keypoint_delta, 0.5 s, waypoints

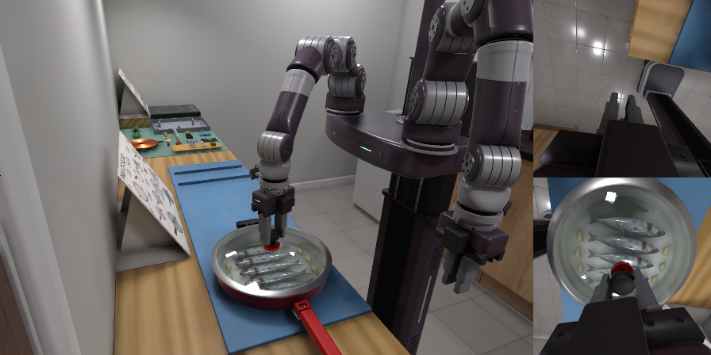R 24 452 714, 0 100 0, -74 0 -67, 38. L 351 405 497, 0 100 0, -36 0 93, 15. Base. Camera 577, 1 39 92, 100 -2 0

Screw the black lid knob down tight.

R500504501503500443497500560 L500500500 B500500500
